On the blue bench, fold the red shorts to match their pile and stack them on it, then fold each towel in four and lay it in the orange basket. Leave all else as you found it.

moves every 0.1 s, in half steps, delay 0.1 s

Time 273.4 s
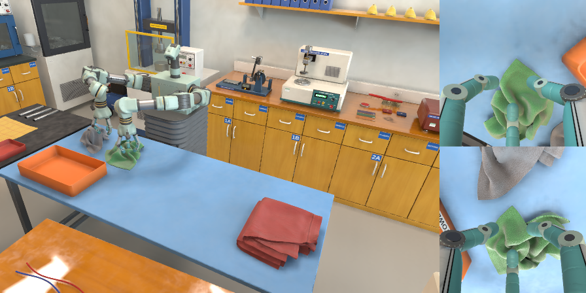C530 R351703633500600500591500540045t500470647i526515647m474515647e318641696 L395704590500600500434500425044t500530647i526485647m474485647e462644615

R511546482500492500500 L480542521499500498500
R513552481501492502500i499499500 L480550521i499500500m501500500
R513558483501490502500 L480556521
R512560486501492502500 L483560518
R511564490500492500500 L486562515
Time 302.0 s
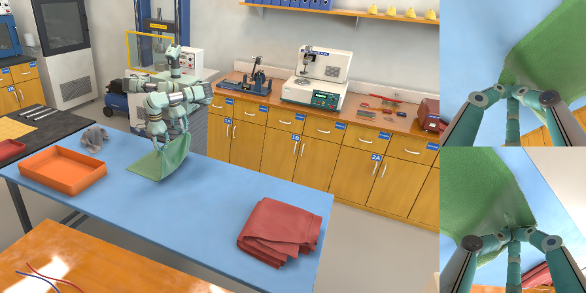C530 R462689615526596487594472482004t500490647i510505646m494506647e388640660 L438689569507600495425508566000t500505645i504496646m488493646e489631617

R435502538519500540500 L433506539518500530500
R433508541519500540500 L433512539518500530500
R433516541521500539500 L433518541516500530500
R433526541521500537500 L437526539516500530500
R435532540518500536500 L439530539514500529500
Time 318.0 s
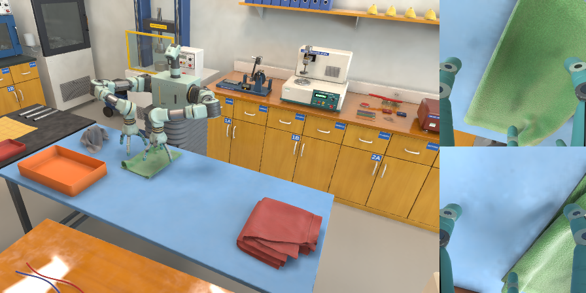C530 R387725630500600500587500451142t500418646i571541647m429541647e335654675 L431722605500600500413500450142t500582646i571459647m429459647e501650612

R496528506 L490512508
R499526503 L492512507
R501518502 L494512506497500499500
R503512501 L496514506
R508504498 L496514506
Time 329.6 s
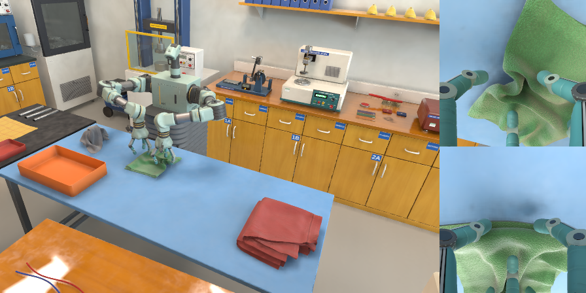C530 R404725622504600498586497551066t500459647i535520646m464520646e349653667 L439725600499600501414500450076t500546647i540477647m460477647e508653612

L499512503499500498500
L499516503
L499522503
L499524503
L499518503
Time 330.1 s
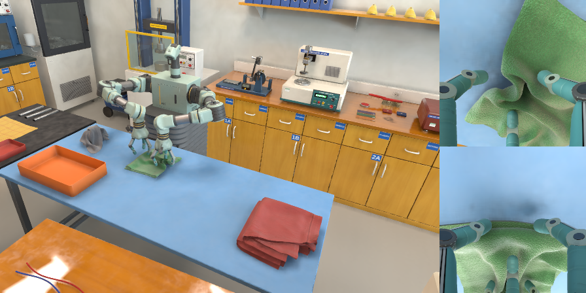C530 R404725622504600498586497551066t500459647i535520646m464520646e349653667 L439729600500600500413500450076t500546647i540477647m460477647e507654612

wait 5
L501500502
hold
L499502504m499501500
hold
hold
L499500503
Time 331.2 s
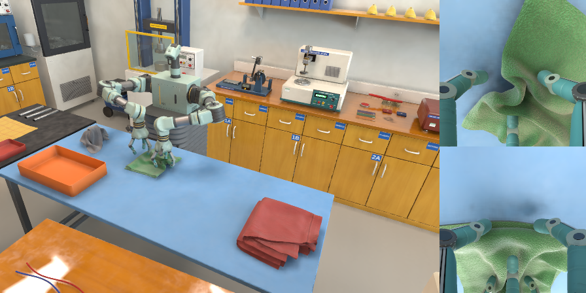C530 R404725622504600498586497551066t500459647i535520646m464520646e349653667 L439731600500600500414500450076t500546647i540477647m460477647e507656612

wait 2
L503502503t500504500i502498500m496499500
L505504503t500505500i504498500m495498500
L507504502t500508500i505497500m493497500
L509502503i503498500m494497500
L509502503t500508500i504497500m492495500
L509502503t500507500i504498500m492495500
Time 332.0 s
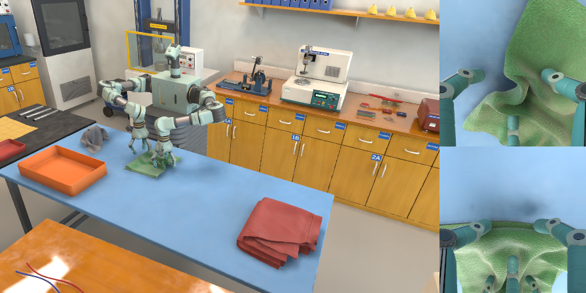C530 R404725622504600498586497551066t500459647i535520646m464520646e349653667 L440731600500600500414500450087t500553646i544475647m455476646e507656612

L507502502t500509500i505497500m491494500
L507502502t500508500i504498500m492494500
L507502502t500508499i505497499m492494499
L508502504t500506499i504497499m493494499
L508502504t500506499i505497499m494495499
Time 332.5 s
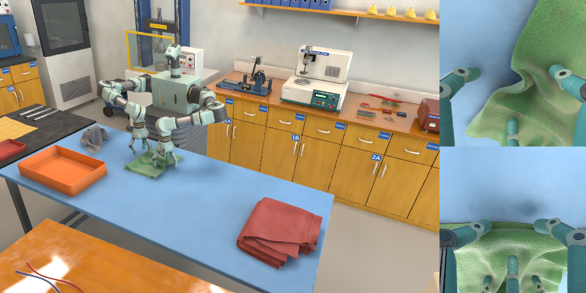C530 R404725622504600498586497551066t500459647i535520646m464520646e349653667 L441731600499600501414500450107t500563646i550471647m445469646e509656612

L508500504i504498500m496496500
Lt500505500i504498500m496497500
L505500503i504498500
L505500503t500504500i504498500m497497500
L505500503t500504500i504498500
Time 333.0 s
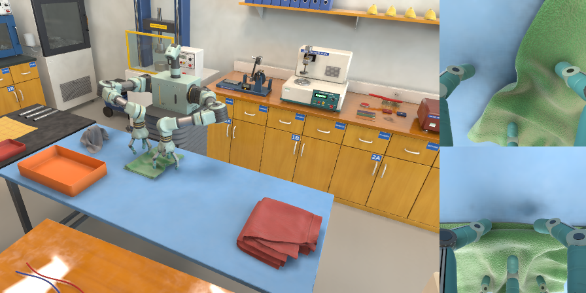C530 R404725622504600498586497551066t500459647i535520646m464520646e349653667 L442731600500600501414500450122t500571645i556468646m438464645e510657613

Lt500504500i504498500m497497501
L503500503t500504500i504498500
L503500503t500504500i504497500m497498501
L503500503t500504500i504497500
L503500503t500504500i504497500m497498500
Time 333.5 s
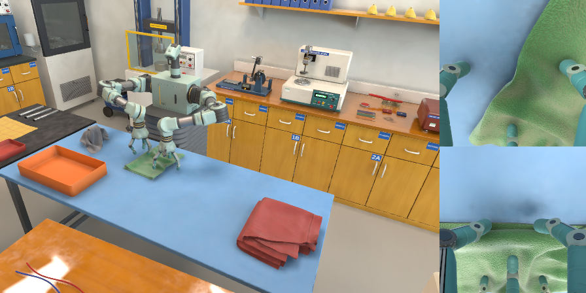C530 R404725622504600498586497551066t500459647i535520646m464520646e349653667 L443731600499600501414500450134t500576645i562464647m434461646e511657613

L503500503t500502501
hold
Lt500502500i503499500m496497499
Lt500501500m496497499
Lt500503500i504498500m495496499
Lt500502500m496496499
Lt500500501m497497499
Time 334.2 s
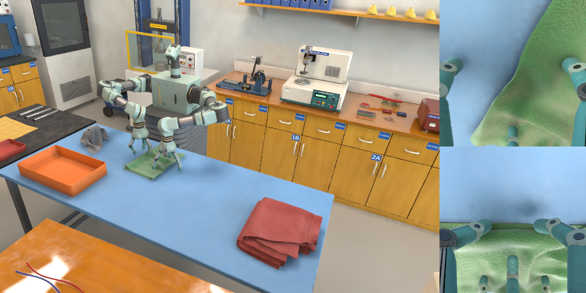C530 R404725622504600498586497551066t500459647i535520646m464520646e349653667 L444731600499600501414500450142t500581647i571459646m427458646e512657613

hold
Lt500499501
Lm500499500
L501500502499498498500m501500500
hold
Lm501501501
Lt500501500m502501501
L501502502499500498500m502502501
Lt500501499m502502501
Lt500501499m502502501
Lt500502499m503502501
hold
L499496503
L499480503m503502501
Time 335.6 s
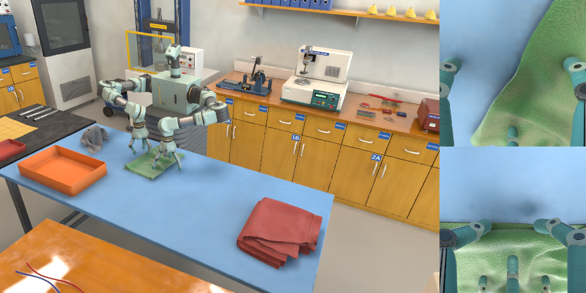C530 R404725622504600498586497551066t500459647i535520646m464520646e349653667 L444731600499600500414500450142t500582647i571459646m428459646e512657613

R499498503497500499500 L499460503
L499448503499500498500m503501501
R499496504 L499448504m500500501
L499460504m499499500
L499470504t500499500
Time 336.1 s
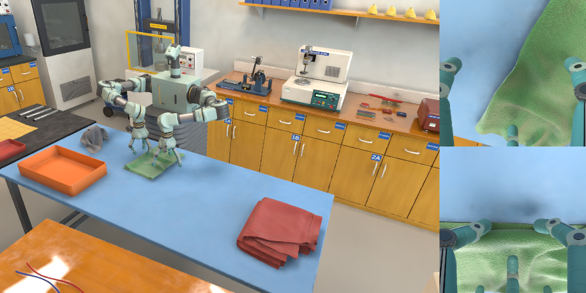C530 R404725622505600497586497551066t500459647i535520646m464520646e348653667 L444724600500600500414500449142t500583646i571459646m430460647e512653614

L501482502
L500486500t500497500i498501500m502501499
Lt500493502i490506503m509505503
Lt500497500i497502500m502501499
L501496502t500494501i493504502m507504502
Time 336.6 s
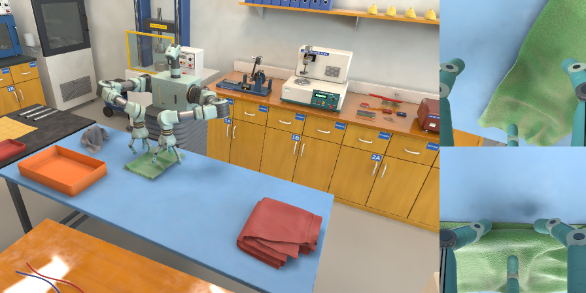C530 R404725622505600497586497551066t500459647i535520646m464520646e348653667 L444722600500600500414500449137t500578647i566462648m434462648e512651614

Lt500484503i480511504m520512504
Lt500497499i499501499m502501499
L501498502t500501499i500500499m499500499
L501498502t500491501i488507500m511507500
Lt500499499i501499498m498499498
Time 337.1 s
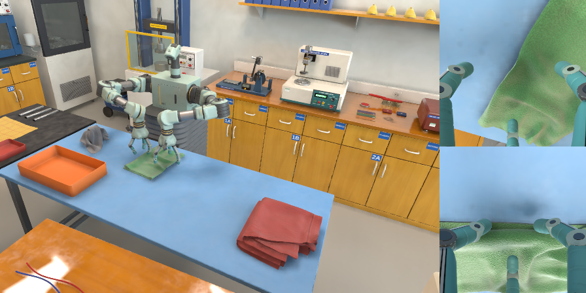C530 R404725622505600497586497551066t500459647i535520646m464520646e348653667 L444722600500600500414500449122t500571648i559466649m441466649e512651614

L500498500t500498499i502499498m498498498
R499498503499502498500 Lt500498499i501499499m499499499
L502498499t500482500i481511500m519511500
L503498501501500502500t500495499i499501499m501501499
Li502499498m499499498
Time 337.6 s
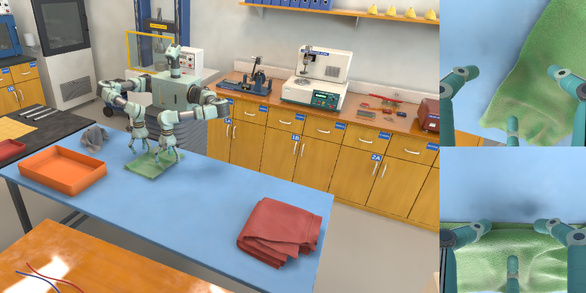C530 R404725622505600497586497550066t500459647i535520646m464520646e348653667 L444722600500600500414500450094t500557648i547473649m453473649e512651614

L501498502t500500499i501499498m499499498
L500496500t500502500i501499499m500500499
Lt500494500i491505500m508505500
L500498500t500482498i477513497m522513497
Lt500495500i495503500m505503500
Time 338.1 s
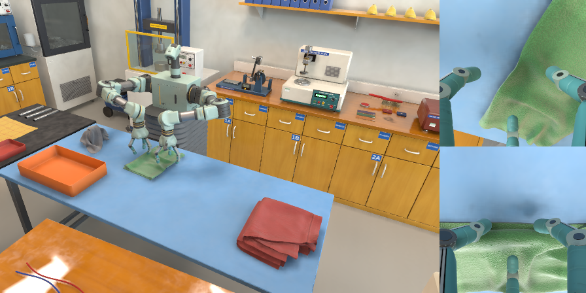C530 R404725622506600497587497550066t500459647i535520646m464520646e347653668 L445722599499600500414500449093t500556647i546473647m453473647e513651614

Lt500486498i485509497m516509497
L500498500t500503501i508496501m493496501
hold
L500498500501502502500t500503501i507496501m493496501
hold
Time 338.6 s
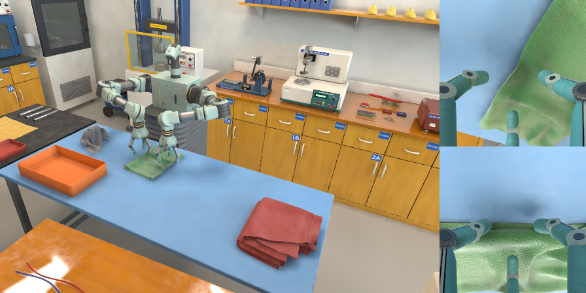C530 R404725622506600497587497550066t500459647i535520646m464520646e347653668 L445722599499600500414500449079t500548647i541477647m459477647e513652614

R501498502498500501500 Lt500496500i497501500m503502500
Lt500492498i489506498m511506498
R503502503 L499498503t500497500i497501500m503501500
R507504502 Lt500494499i494504499m506504499
R509508501 L499500503t500484497i483510495m517510495
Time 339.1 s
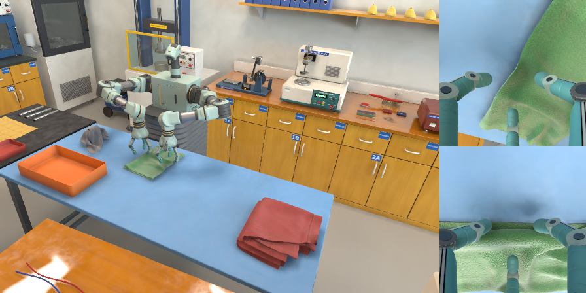C530 R405725622505600496587497550066t500459647i535520646m464520646e348653668 L445722599499600501413499450067t500542646i535479646m465479646e513652614

R512508498 L501506502t500499500i500500501m499500500
R512510498 L501512502t500504501
R513510496 L501518502m490494503
R511510496 L499522504
R511508496 L499524504i502499500
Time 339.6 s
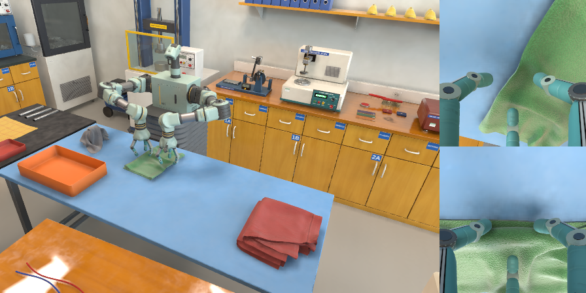C530 R407727621505600496587497550066t500459647i535520646m464520646e349655666 L445724599499600501413499450064t500540646i534480647m465480646e513653614

R511508496 L499522504
R511508496 L499518503
R511508496 L499516503
R510508497 L499514503
R508508498 L501512502
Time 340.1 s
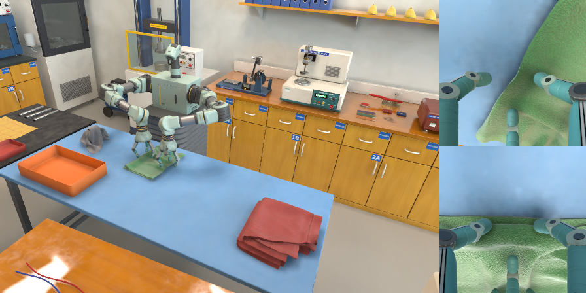C530 R409729620505600496586497550066t500459647i535520646m464520646e352656665 L445729599499600501413499450066t500541646i536479647m464479647e513655614

L501508502
hold
hold
Ri501500500
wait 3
Ri501501501
R499500503 L499500503
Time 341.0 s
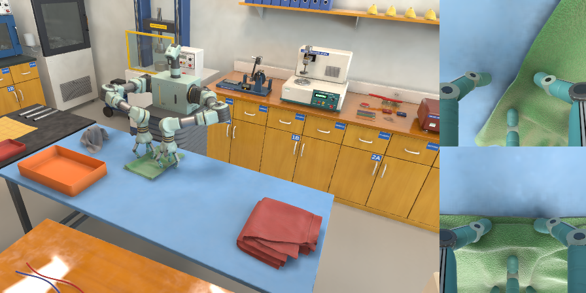C530 R410731619505600496587497550067t500459647i536521647m464520646e353657664 L445731599498600501413499450066t500541646i536479647m464479647e513657613

R499502503i500501501 L499502503
hold
R499502503 Lt500501501
R501502502t500499500 L499502503
hold
R501502502 Lt500501500
Ri500500499 L499504503
R499504503
hold
R499502503 Lt500501500
hold
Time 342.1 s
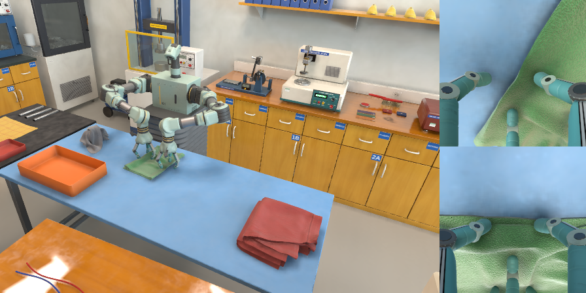C530 R410731619505600496587498550067t500459647i536521647m464520646e353658664 L445731599498600501413499450066t500541647i536479647m464479646e513657613

Rt500499501i499500501
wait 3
R501502502t500505500i495497500m504498500 L499502503t500495500i495503500m504503500
R503502501 L497502505
Rt500506500 L496502506t500495500
R504502501t500506500i495497500m504498500 L496502506t500495500i495503500m504503500
R504502501t500506500m504498500 L496502506t500495500i495503500m504503500
R504502501t500506500i495497500m504498500 L494502506t500495500i495503500m504503500
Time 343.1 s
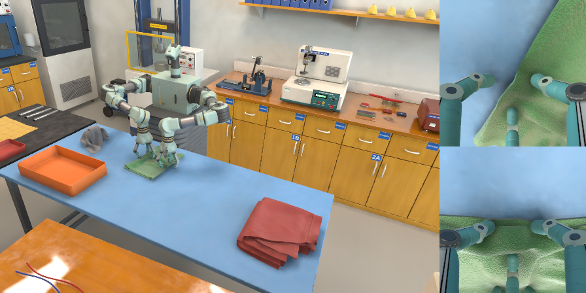C530 R410731619505600496587498550057t500465647i531518647m467519646e353658664 L445731599498600501413499450057t500536647i531482647m468481646e513657613

R504502501t500506500i495497500m504498500 Lt500495500i495503500m504503500
R504502501t500506500m504498500 L494502506t500495500i495503500m504503500
R504502499t500505500i495497500m504498500 Lt500495500i495503500m504503500
Rt500505500i495497500m504498500 L494502506t500495500i495503500
R504502499t500505500m504498500 Lt500495500i495503499m503502500
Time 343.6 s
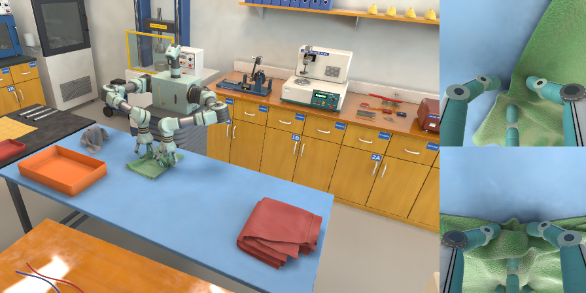C530 R411731618505600496587498550043t500473647i525515647m472516647e354658664 L444731600498600501413499450042t500529646i523487647m473484646e512657613

Rt500505500i495497500m504497500 L494502506t500495500i495503500m503502501
R504504501t500505500i495497500m504497500 Lt500495500i495503500m503503501
Rt500505500i495497500m504497500 L496504506t500495500m503503500
R504504501t500505500i495497500m505497500 L496504506t500495500i495503500m504503500
Rt500505500i494497500m505497500 L493504504t500495500i495503500m504503500
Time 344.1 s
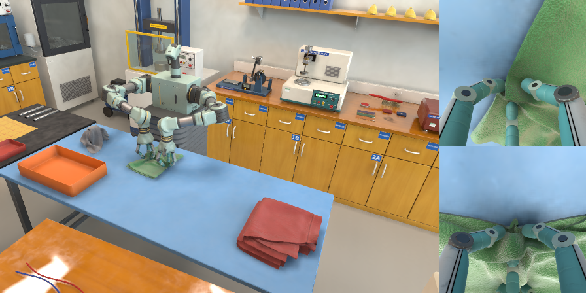C530 R412731618505600496587497550031t500480647i520511647m476514647e355658663 L443731600498600501413499450029t500522646i516491647m477486647e511657613

R504504501t500505500m506497500 Lt500495500i495503500m503503500
Rt500506500i493497499m506497499 L495504504t500495500i495503499m503504500
R504504501t500506500i493497499m507496499 L496504506t500495500i495503499m503504500
Rt500506499i497499499m504498499 L496504506t500495500i495503499m503503500
R504504501t500514493i481490490m518490491 L494504506t500495500i495503500m503503500
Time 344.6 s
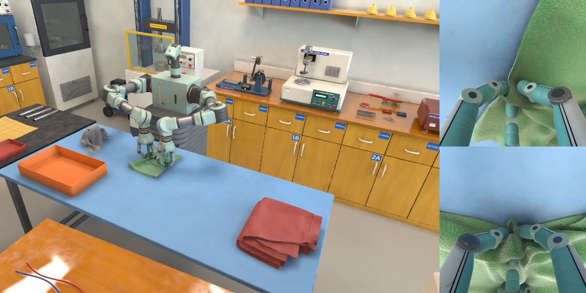C530 R413731618505600496587497550022t500486648i517509648m479512648e356658663 L442731600498600501413499450017t500515647i511494647m482488646e510657613

R504506501t500525484i467482476m532482478 L494504506t500500499i495503499m503503500
R504504499t500532476i459477463m540477466 L494504506i494504499m503504500
R504504499m537478468 Li498502498m504504500
Rt500529478i462478465 L496504506
Rm535479469 Lt500501500m504504500
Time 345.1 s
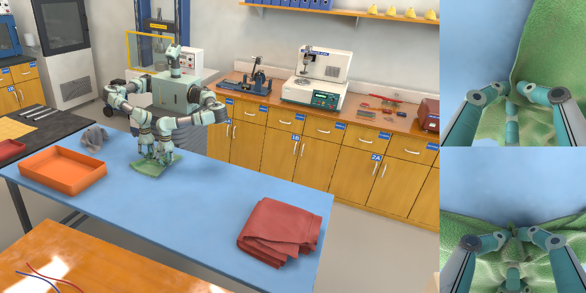C530 R414731617505600496587497550012t500491645i512507646m485509645e357658663 L441731601498600501413499450013t500515646i509495648m485490647e509657612

R501502502t500529479 Lt500494498i488507494m508506496
Lt500482490i474515481m522514484
Lt500471481i463521465m533520470
Lt500470479i462522461m535521467
Lm534520468
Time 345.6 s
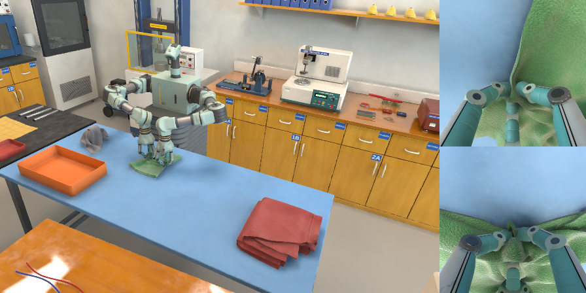C530 R414731617505600496587497550012t500491645i512507646m485509645e357658663 L440731601498600501413499450007t500513645i507496646m488493645e509657612

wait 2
R501488502 L501488502502500499500
R501474502 L501474502
R501456502 L501458502
R501446502m535479470 L499446503
R499436504500502500500 L499436504501500502500
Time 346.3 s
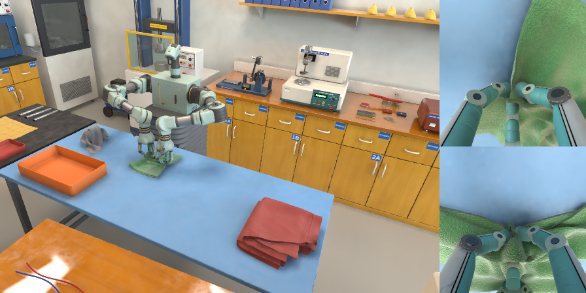C530 R414729617505600497587497550011t500491645i512507646m486509645e357657663 L440729601499600502413500450006t500512645i507496646m489493645e509656612

R499432504 L497432505
R499430503 L497430503
R499428503 L497428503
R499424503 L496424501501500502500
R497422503 L496422501
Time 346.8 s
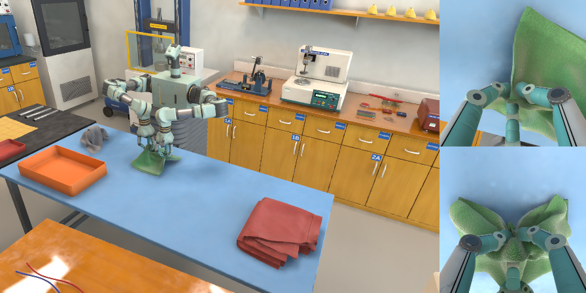C530 R414717617505600497587497549011t500491645i512507646m486509645e357649664 L440717601498600502413499450006t500512645i507496646m489493645e510649614

R494420502499500498500 L494422502503500503500
R492422502 L494422502
R492424502 L492424502
R490426503 L492426502501500502500
R486430502 L486430502
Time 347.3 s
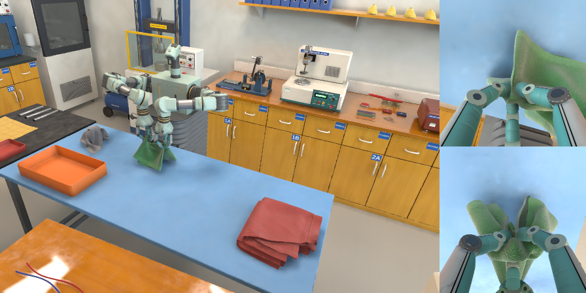C530 R413702617506600497587496549011t500491645i512507646m486509645e358640667 L439702601496600503413498450006t500512645i507496646m489493645e510642616

R480434504500498500500 L482436504501498502500
R472440505 L472440505
R464442505 L465444507
R458446505 L458446507501498502500
R454450509500498500500 L454450509
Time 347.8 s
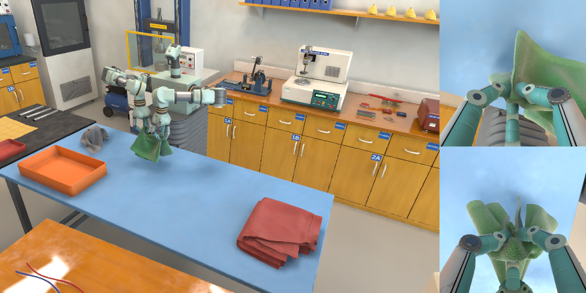C530 R409690617506600497586496550011t500491645i512507646m486509645e357632670 L436690601495600503414497449006t500512645i507497646m489493645e507635617

R454456509 L456456508501498502500
R458462507 L461462509
R470474506 L471472507
R482484504
hold
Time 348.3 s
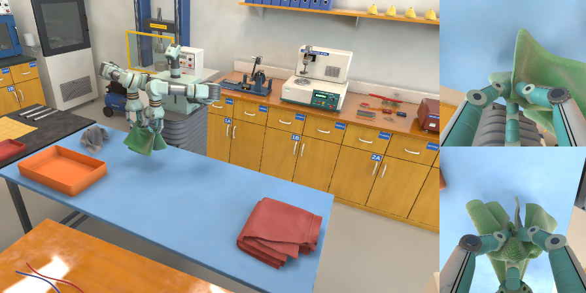C530 R401682618506600497586496551011t500491645i512507646m486509645e353627674 L428682602494600504414497449006t500512645i507497646m489493645e499631618

hold
hold
hold
hold
L499498503
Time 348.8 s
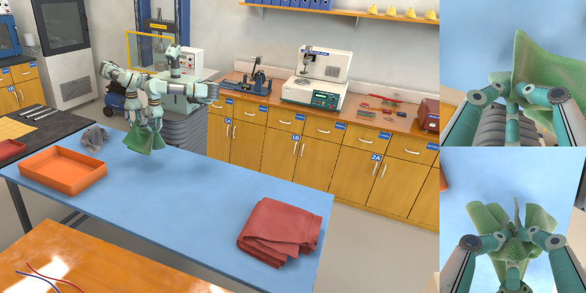C530 R400682617506600497586496551011t500491645i512507646m486509645e353627674 L427682602494600504414497449006t500512645i507497646m489493645e498630618

hold
hold
hold
hold
hold
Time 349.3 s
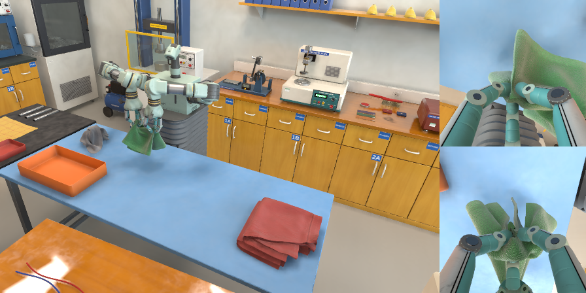C530 R400682618506600497586496551011t500491645i512507646m486509645e353627674 L427682602494600504414497449006t500512645i507497646m489493645e498630618

hold
hold
hold
hold
hold
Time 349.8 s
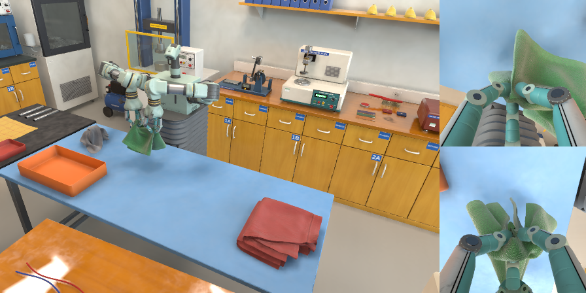C530 R400682618506600497586496551011t500491645i512507646m486509645e353627674 L427682602494600504414497449006t500512645i507497646m489493645e498630618

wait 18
B500499500
B500492500
B500477499
B500461498
B500448497
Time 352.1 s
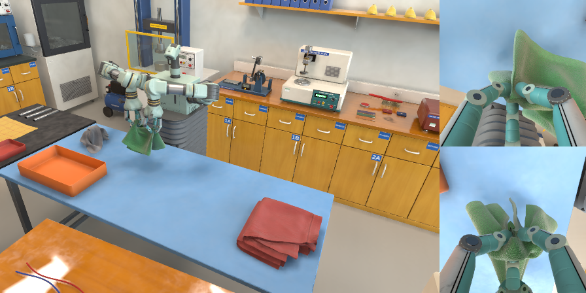C530 R399682618505600497586497551011t500491645i512507646m486509645e349627676 L425682603494600504414497449006t500512645i507497646m489493645e495630619

B500441497
B500440497
B500446498
B499458499
B499474499
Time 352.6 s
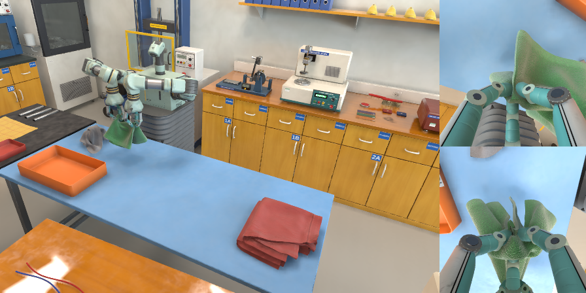C530 R370682632507600497586496550011t500491645i512507646m486509645e324627689 L397681617495600504414497450006t500512645i507497646m489493645e469630631

hold
hold
hold
hold
hold
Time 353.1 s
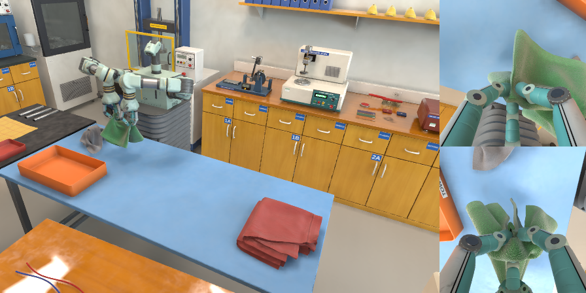C530 R367682634506600497586497550011t500491645i512507646m486509645e319627692 L393682619494600504414497450006t500512645i507497646m489493645e464630634

hold
hold
hold
hold
L501498502
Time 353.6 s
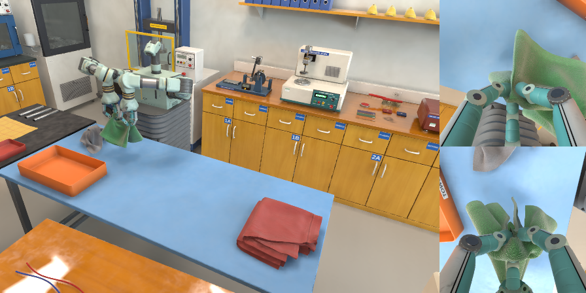C530 R365682635506600497587496550011t500491645i512507646m486509645e318627692 L392682619494600504414497450006t500512645i507497646m489493645e463630634

hold
hold
hold
R485494501498500501500 L485492501498500501500
R472490497496498501500 L472490499496498501500
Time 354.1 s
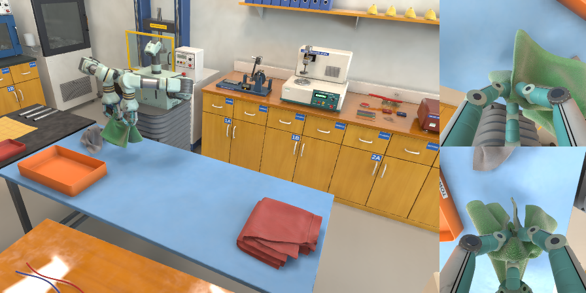C530 R366682635506600497587496550011t500491645i512507646m486509645e319627692 L392682619494600504414497450006t500512645i507497646m489493645e464630634

R458486493494498502500 L459486497495498504500
R451486491494498502500 L452486495495498504500
R448488490494498502500 L449486493495498504500
R450488489494498502500 L451488491495498504500
R449490487492498502500 L450490489493498504500
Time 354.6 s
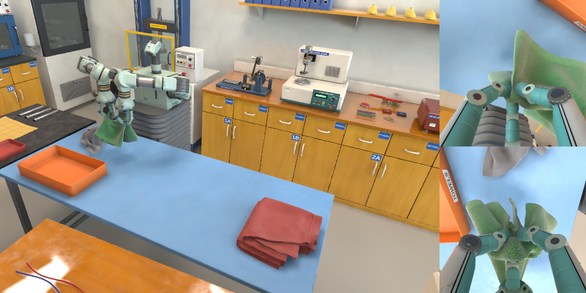C530 R359680633505600494586499551011t500491645i512507646m486508645e316626694 L385680618493600501414494449006t500513645i507497646m489493645e458629633

R447490486492498502500 L449492487494498506500
R446492484492496502500 L448494488494498506500
R448492483492496502500 L447494486494496506500
R448494481490496503500 L449494485493496504500
R450496481490498503500 L450496483493496504500
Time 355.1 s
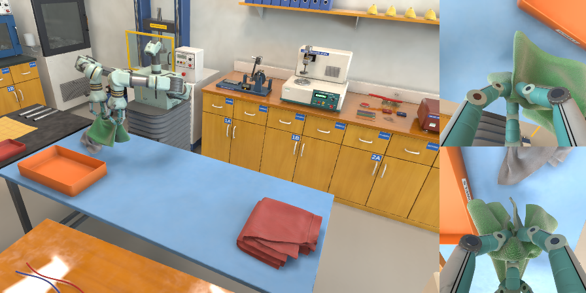C530 R349679629504599490585502553011t500491645i512507646m486508645e312626697 L375679615489599497415489448006t500513645i507497646m489493645e449629634

R451498478491498505500 L453498479491498505500
R453502478491498505500 L455504479492498507500
R454510475489498506500 L455512479490498508500
R455520477489498504500 L457522478490498508500
R456532476487498504500 L456534476488498508500
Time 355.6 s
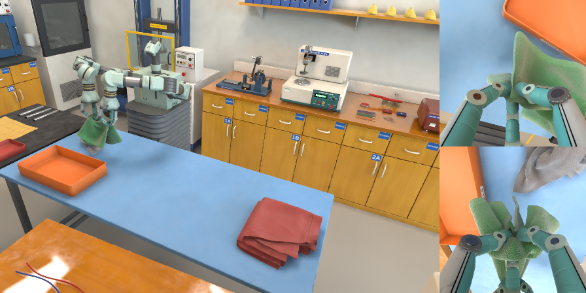C530 R339679624501599484584507554011t500491645i512507646m486508645e309628698 L366679610486599492417484447006t500513645i507497646m489493645e442630634

R456542476487498504500 L458544476488498508500
R458548474487498504500 L460550473488498508500m533519469
R461552471487498504500 L463552472490498508500
R465548465487498504500 L468548466488500508500
R471544461485498505500 L473542463486500509500
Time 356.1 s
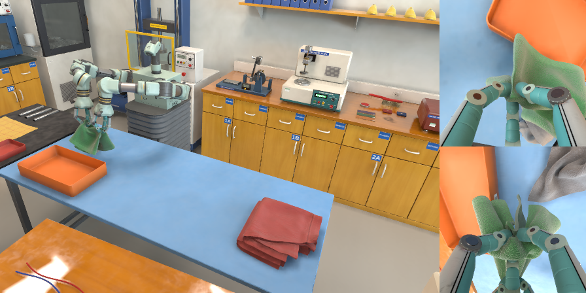C530 R331687619499597476583514554010t500490645i512507646m486508645e304634698 L357688605481597485418476447006t500513645i507497646m489494645e437636632

R473536456483498506500 L476536457485500511500
R475534456479498507500 L477532455483500512500
R474530452477500507500i464479466 L476530451482502514500
R474528452477500507500 L475528449481502513500
R475524449477500507500 L475526449481502513500
